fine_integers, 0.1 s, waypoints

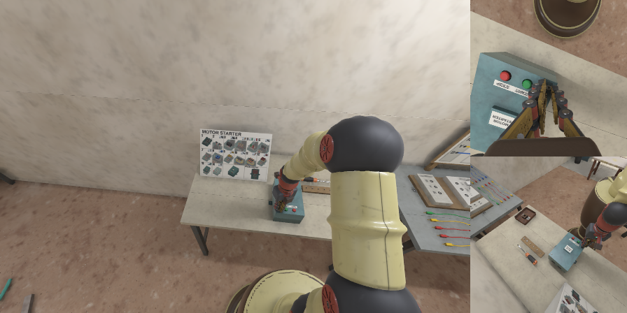R 464 -54 122, -1 0 -100, -25 97 0, 8. Base. Camera 56 186 972, 66 -4 -75, -6 -100 0
46385,-5432,12183,3969,-31092,-24,783,0,0,0

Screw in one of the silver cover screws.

46423,-5430,12245,3977,-31094,-7,1499,34,58,0
